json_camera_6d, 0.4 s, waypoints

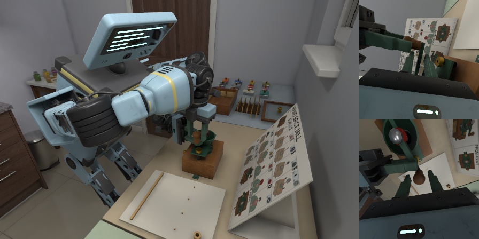R 61 54 693, 3 87 49, 78 29 -55, 44. L 70 70 734, 70 32 -64, 3 88 48, 26. Base. Camera 577, -3 -88 -48
{"right": {"position": [0.061, 0.054, 0.693], "rotation": [0.625, -0.402, 0.669, 0.780, 0.289, -0.555], "gripper": 0.044}, "left": {"position": [0.070, 0.070, 0.734], "rotation": [-0.713, 0.354, -0.605, 0.031, 0.878, 0.477], "gripper": 0.026}, "base": [0.000, 0.000, 0.000]}

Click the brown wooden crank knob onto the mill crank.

{"right": {"position": [0.060, 0.037, 0.683], "rotation": [0.625, -0.401, 0.670, 0.780, 0.290, -0.554], "gripper": 0.044}, "left": {"position": [0.061, 0.065, 0.743], "rotation": [-0.713, 0.356, -0.604, 0.032, 0.877, 0.479], "gripper": 0.026}, "base": [0.000, 0.000, 0.000]}
